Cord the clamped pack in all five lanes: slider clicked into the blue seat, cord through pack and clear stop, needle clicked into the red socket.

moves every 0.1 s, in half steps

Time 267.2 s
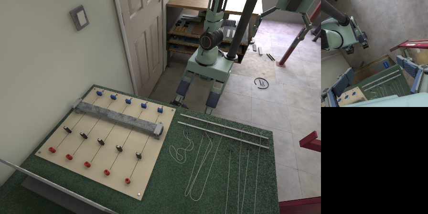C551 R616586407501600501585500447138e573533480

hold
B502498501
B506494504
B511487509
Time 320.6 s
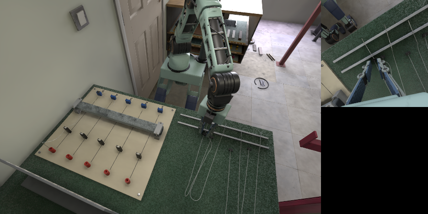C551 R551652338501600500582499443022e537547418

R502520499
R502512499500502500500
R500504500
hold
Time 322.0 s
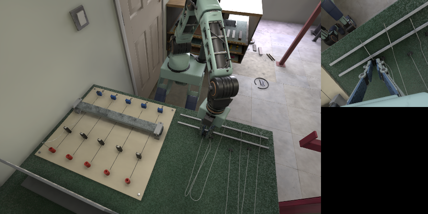C551 R551654338501600500581499442015e538548416

R492470496
R480454502500498500500
R466448513500496500500
R443462524500490500500
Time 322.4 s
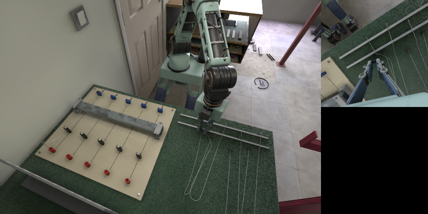C551 R547646339501600499582499443015e536545420

R420480534503484501500
R405490538503482501500
R402490542500480500500
R400492542500480500500
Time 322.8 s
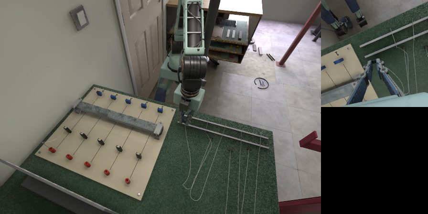C551 R526642348501600499590499456015e529541428

R402492542501482502500
R402494542503486501500
R403494544503488501500
R401496544500492500500
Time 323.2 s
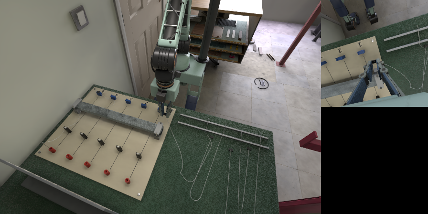C551 R504641357501600500594499466015e524538435

R402498548500496500500
R403500545
R405502545
R404500547
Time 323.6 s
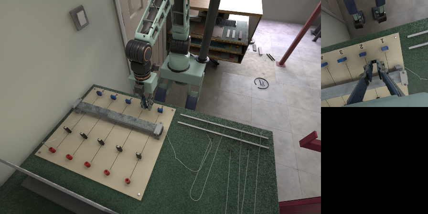C551 R484641367501600500594498467015e519537439

R402500548
R402500548
R403502545
R402500548
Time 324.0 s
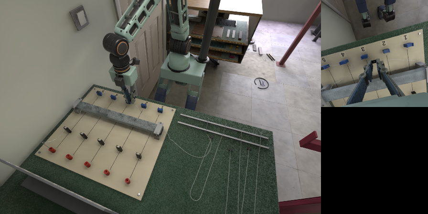C551 R462641377501600499594499467015e514538440

R402502548
R405502545
R411506543
R428514538
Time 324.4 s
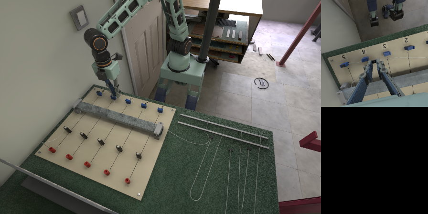C551 R443642387501600499594499467015e506540438

R448520527
R469518516
R486510509
hold
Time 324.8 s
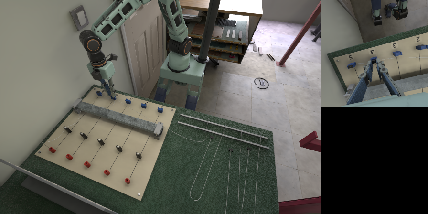C551 R437645390501600499594499467015e502542436

hold
hold
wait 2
R500504500500498500500
R500506500
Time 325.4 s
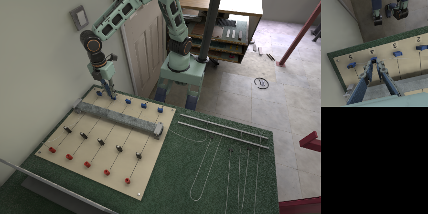C551 R437646390501600499594499467015e502542436

R500508500500498500500
R500508500
hold
R500502500500500500510
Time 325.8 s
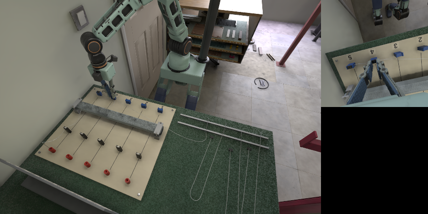C551 R437647390501600499595499468015e502542436

R500500500500500500506
hold
hold
hold
R503496501
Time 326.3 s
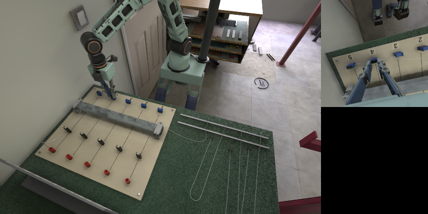C551 R437647390501600499595499468021e502542436

R503494501
R501494502
hold
hold
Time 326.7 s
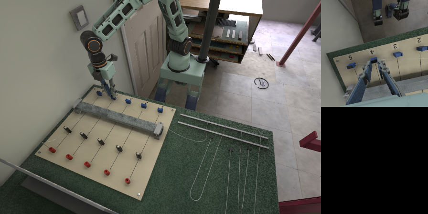C551 R437646390501600499595499468021e502542436

R500500500500500500486
hold
hold
hold
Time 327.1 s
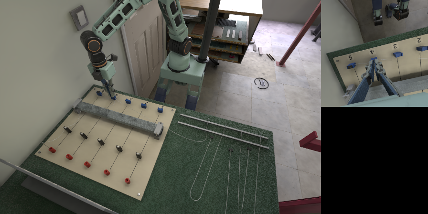C551 R437646390501600499595499468004e502542436

R500502500
R500506500
R500512500
R500516500
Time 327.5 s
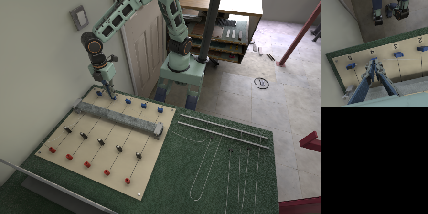C551 R437647390500600499595499468003e502542436

R500518500
R500524500
R500528500
hold
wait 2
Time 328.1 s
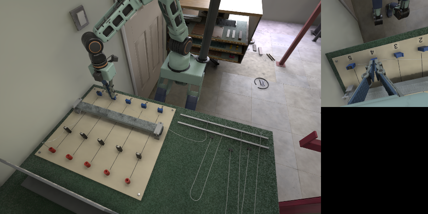C551 R437648390500600499595500468003e502542436

R500522500
R500514500
R500508500
R500502500500500500509
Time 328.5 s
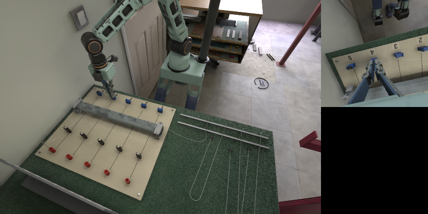C551 R437647390501600499595499468003e502542436

hold
R500502500
hold
R502500499
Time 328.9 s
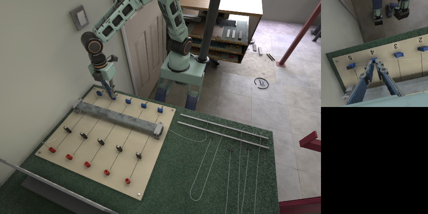C551 R437647390500600499595499468013e502542436

R502490499
R506478498
R526478490
R554488479
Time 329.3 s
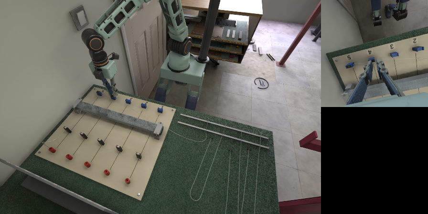C551 R441644389500600499595499468015e504541438

R579496471
R592498467
R598500465
R600502464
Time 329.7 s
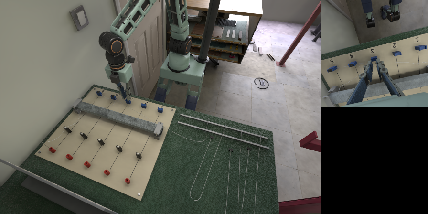C551 R461643382500600499595500468015e512537441

R602502464
R598500465
R598500465
R598500465
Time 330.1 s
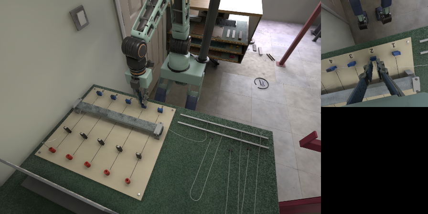C551 R482644374500600500595500468015e519536444

R598500465
R600502464
R598502465
R600502464
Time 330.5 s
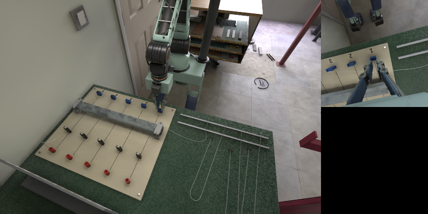C551 R504644367500600500595500468015e523536443

R600500464
R598500465
R598500465
R598502465
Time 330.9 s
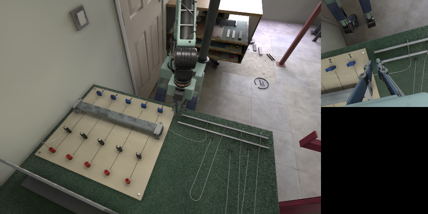C551 R525644359500600500595500468015e527537439

R600502464
R598502465
R598506465e531514465
R590510467
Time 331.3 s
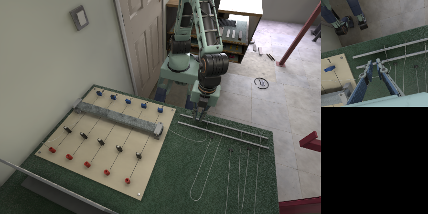C551 R546645352500600500595500468015e532539431

R572520475
R547526483
R524522490
R511512494
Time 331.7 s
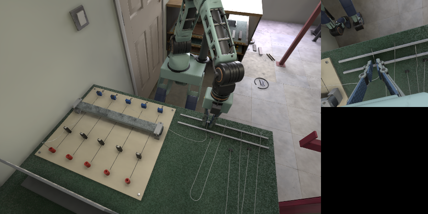C551 R556649348500600500595500468015e536543425

R504504499
hold
hold
hold
hold
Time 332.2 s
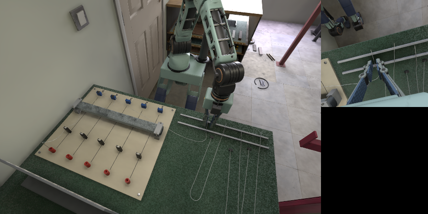C551 R556649348501600500595499468015e536543425

R497514499
R497526499
R498526501
R500516500
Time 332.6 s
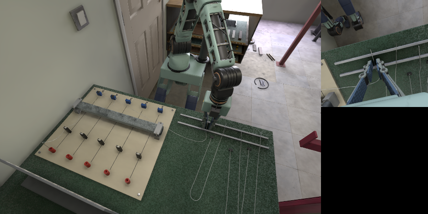C551 R556654348501600500595499468015e536544423

R500508500
hold
hold
R500500500500500500485
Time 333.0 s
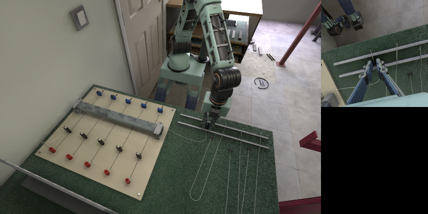C551 R556655348501600500595499468015e536544423

hold
hold
hold
hold
